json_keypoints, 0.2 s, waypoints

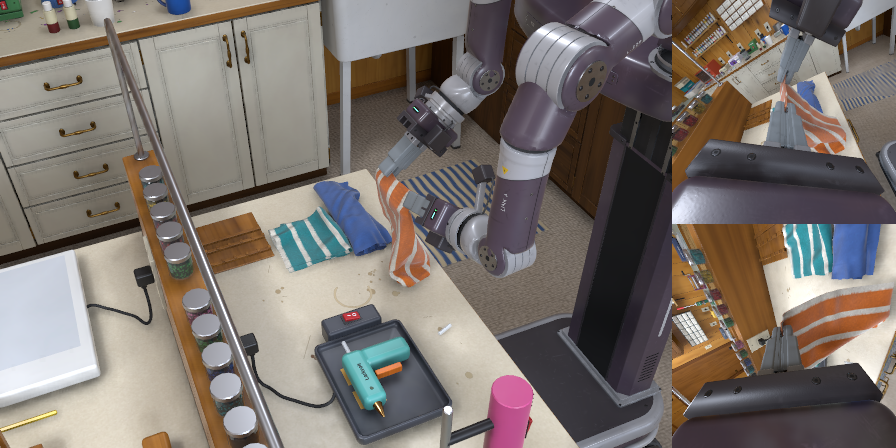R 451 -35 1016, 75 1 -66, -66 -1 -75, 3. L 451 66 1015, 17 -95 -24, -77 2 -63, 3. Base. Camera 888 925 1780, -25 -72 -64, -93 36 -4
{"right": {"points": [361.0, -36.3, 1095.2, 458.9, -34.5, 1024.9, 444.0, -34.8, 1007.8]}, "left": {"points": [430.4, 180.2, 1044.0, 442.5, 66.0, 1007.5, 460.1, 65.5, 1022.0]}, "base": [0.0, 0.0, 0.000]}

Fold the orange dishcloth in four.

{"right": {"points": [370.8, -36.2, 1091.4, 467.7, -34.6, 1020.0, 454.6, -34.9, 1004.9]}, "left": {"points": [436.9, 180.3, 1039.7, 451.0, 66.6, 1002.0, 469.5, 66.3, 1017.7]}, "base": [0.1, 0.0, 0.000]}
